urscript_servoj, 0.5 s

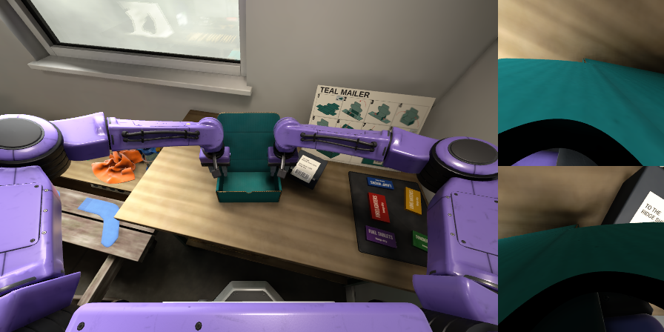R joints 99 33 71 96 -63 -87 87, 529 -110 83, 9 0 -100, 1 -100 0, 33. L joints 110 28 57 95 -56 -75 82, 529 110 82, 8 0 -100, 1 -100 0, 33. Torso joints 726. Base. Head 0 52. Camera 127 0 635, 61 0 -79, 0 -100 0
servoj([1.7239, 0.5748, 1.2465, 1.6741, -1.1030, -1.5189, 1.5220]) # right
rq_move(165) # right
servoj([1.9240, 0.4864, 0.9893, 1.6654, -0.9801, -1.3064, 1.4279]) # left
rq_move(165) # left
set_torso([0.726])
set_base([0.000, 0.000, 0.0000])
set_head([-0.0010, 0.9082])

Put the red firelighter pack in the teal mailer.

servoj([1.8076, 0.5867, 1.2791, 1.6924, -0.9898, -1.6133, 1.5581]) # right
rq_move(157) # right
servoj([2.0098, 0.5100, 1.0246, 1.6906, -0.8777, -1.4032, 1.4353]) # left
rq_move(157) # left
set_base([0.000, 0.000, 0.0002])
